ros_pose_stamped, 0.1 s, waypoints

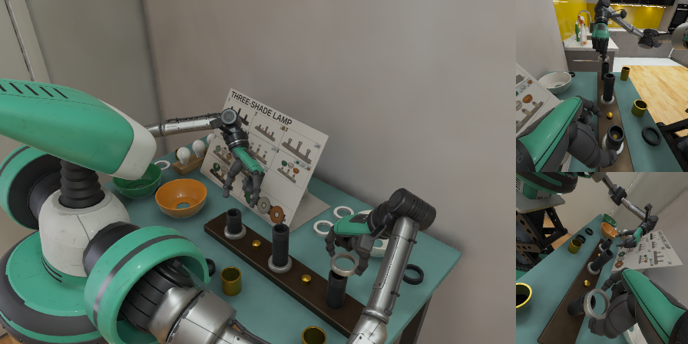R 427 -330 156, 0 0 -100, 4 100 0, 36, tips 15 12 124, 15 82 125, 7 44 67, -10 42 60, -22 40 54. L 445 19 123, -59 -16 -79, -26 97 0, 45, tips 15 -6 124, 15 -87 126, 6 -44 74, -10 -40 66, -21 -39 60. Base. Camera -140 -652 823, 57 59 -57, 71 -70 -1
right_pose: {position: {x: 0.4265, y: -0.3304, z: 0.1564}, orientation: {x: -0.021, y: -1.000, z: 0.000, w: 0.001}}
right_gripper: {position: 0.0359}
right_thumb: {thumb_x: 0.0146, thumb_y: 0.0120, thumb_z: 0.1244}
right_index: {index_x: 0.0147, index_y: 0.0820, index_z: 0.1254}
right_middle: {middle_x: 0.0065, middle_y: 0.0437, middle_z: 0.0673}
right_ring: {ring_x: -0.0104, ring_y: 0.0417, ring_z: 0.0601}
right_little: {little_x: -0.0217, little_y: 0.0400, little_z: 0.0543}
left_pose: {position: {x: 0.4446, y: 0.0190, z: 0.1227}, orientation: {x: 0.124, y: -0.938, z: 0.041, w: 0.320}}
left_gripper: {position: 0.0446}
left_thumb: {thumb_x: 0.0150, thumb_y: -0.0058, thumb_z: 0.1241}
left_index: {index_x: 0.0153, index_y: -0.0873, index_z: 0.1256}
left_middle: {middle_x: 0.0059, middle_y: -0.0436, middle_z: 0.0739}
left_ring: {ring_x: -0.0098, ring_y: -0.0400, ring_z: 0.0659}
left_little: {little_x: -0.0212, little_y: -0.0388, little_z: 0.0598}
base: {forward: 0.0000, left: 0.0000, turn_left: 0.000}

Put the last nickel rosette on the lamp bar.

right_pose: {position: {x: 0.4163, y: -0.3294, z: 0.1550}, orientation: {x: 0.000, y: -1.000, z: -0.003, w: 0.004}}
right_gripper: {position: 0.0210}
right_thumb: {thumb_x: 0.0149, thumb_y: 0.0173, thumb_z: 0.1241}
right_index: {index_x: 0.0157, index_y: 0.0770, index_z: 0.1251}
right_middle: {middle_x: 0.0065, middle_y: 0.0437, middle_z: 0.0672}
right_ring: {ring_x: -0.0096, ring_y: 0.0410, ring_z: 0.0606}
right_little: {little_x: -0.0214, little_y: 0.0400, little_z: 0.0542}
left_pose: {position: {x: 0.4447, y: 0.0191, z: 0.1223}, orientation: {x: 0.124, y: -0.939, z: 0.041, w: 0.318}}
left_gripper: {position: 0.0440}
left_thumb: {thumb_x: 0.0166, thumb_y: -0.0067, thumb_z: 0.1241}
left_index: {index_x: 0.0153, index_y: -0.0880, index_z: 0.1256}
left_middle: {middle_x: 0.0059, middle_y: -0.0437, middle_z: 0.0737}
left_ring: {ring_x: -0.0099, ring_y: -0.0401, ring_z: 0.0648}
left_little: {little_x: -0.0210, little_y: -0.0395, little_z: 0.0594}
base: {forward: 0.0000, left: 0.0002, turn_left: 0.000}
